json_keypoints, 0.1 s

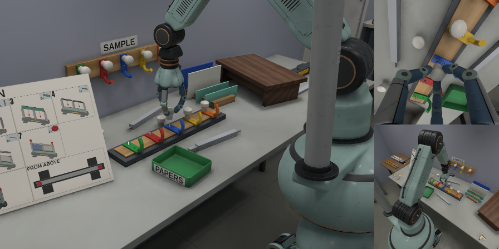R 477 89 99, -1 0 -100, -100 4 1, 25, tips 0 -19 147, 19 11 147, -18 11 146. Base. Camera -363 905 662, 60 -65 -47, -72 -69 4
{"arm": {"points": [478.8, 89.4, 218.7, 499.8, 88.5, 98.4, 454.5, 90.3, 99.0], "thumb": [0.0, -18.6, 146.9], "index": [18.6, 11.2, 146.9], "middle": [-18.4, 11.4, 145.8]}, "base": [0.0, 0.0, 0.000]}

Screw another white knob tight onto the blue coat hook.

{"arm": {"points": [479.4, 88.5, 217.3, 493.0, 88.0, 97.1, 462.7, 89.0, 97.5], "thumb": [1.0, -6.1, 141.6], "index": [3.2, 0.2, 138.7], "middle": [-5.4, 4.2, 139.7]}}
